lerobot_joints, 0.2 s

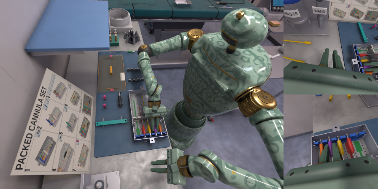R joints 86 15 -88 99 -124 53 -6, 482 130 44, 15 69 -70, 98 -21 0, 12. L joints 99 73 -87 114 90 -56 -144, 577 299 124, 63 -30 -71, -44 -90 -1, 14. Torso joints 256. Base. Camera 698 327 727, -27 -51 -82, -93 36 9
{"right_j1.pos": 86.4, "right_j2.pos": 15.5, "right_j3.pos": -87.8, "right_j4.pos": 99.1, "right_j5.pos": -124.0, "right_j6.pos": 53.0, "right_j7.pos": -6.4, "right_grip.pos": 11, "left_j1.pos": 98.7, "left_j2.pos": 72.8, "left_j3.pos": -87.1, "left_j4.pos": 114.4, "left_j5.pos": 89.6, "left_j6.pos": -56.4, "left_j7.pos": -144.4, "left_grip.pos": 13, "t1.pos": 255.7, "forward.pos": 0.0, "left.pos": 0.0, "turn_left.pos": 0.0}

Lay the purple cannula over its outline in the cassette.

{"right_j1.pos": 86.0, "right_j2.pos": 15.5, "right_j3.pos": -88.0, "right_j4.pos": 99.0, "right_j5.pos": -124.2, "right_j6.pos": 52.7, "right_j7.pos": -6.4, "right_grip.pos": 0, "left_j1.pos": 98.7, "left_j2.pos": 72.8, "left_j3.pos": -87.2, "left_j4.pos": 114.4, "left_j5.pos": 89.6, "left_j6.pos": -56.4, "left_j7.pos": -144.4, "left_grip.pos": 13, "t1.pos": 255.7, "forward.pos": 0.0, "left.pos": 0.0, "turn_left.pos": 0.0}
